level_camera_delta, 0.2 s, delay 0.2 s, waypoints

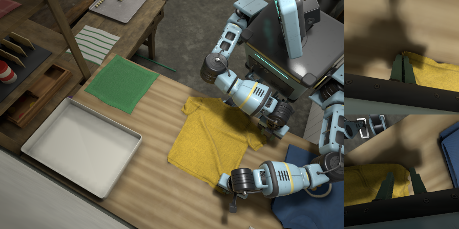R 481 940 395, 19 98 0, 72 -14 -68, 34. L 270 970 154, 0 100 1, -88 0 47, 3. Base. Camera 991, 4 89 46, 100 -4 0

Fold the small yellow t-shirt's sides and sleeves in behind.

R501505500499497501500 L500500500499500500498 B500500500
